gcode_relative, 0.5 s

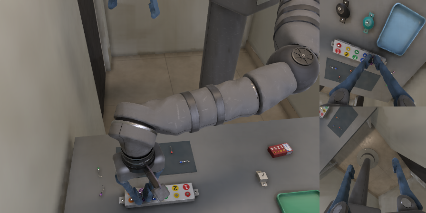R 416 0 313, 0 0 -100, 45 -89 0, 124. L 642 351 30, 0 0 -100, 96 -29 0, 6. Camera 806 644 639, -44 -58 -69, -80 60 0

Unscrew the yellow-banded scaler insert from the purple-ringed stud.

T1 G91 G1 X0.0 Y-0.2 Z0.0
T2 G91 G1 X-5.3 Y-8.4 Z-0.9 A0.0 B0.0 C0.0 S8.0
